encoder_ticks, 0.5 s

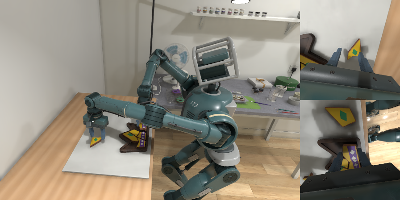R joints 128 9 -115 102 -55 69 -8, 376 15 59, 0 -1 -100, -100 7 0, 46. L joints 112 11 -123 50 -54 84 104, 602 129 61, -1 0 -100, 95 -30 -1, 51. Torso joints 267. Base. Camera 383 867 695, -4 -87 -49, -100 2 6
3502,2147,745,3207,1426,2833,1956,46,3327,2171,644,2622,1431,3005,3229,51,267,0,0,2048

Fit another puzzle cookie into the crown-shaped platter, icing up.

3500,2144,746,3205,1426,2831,1958,42,3283,2118,649,2492,1426,3030,3162,51,267,0,0,2048
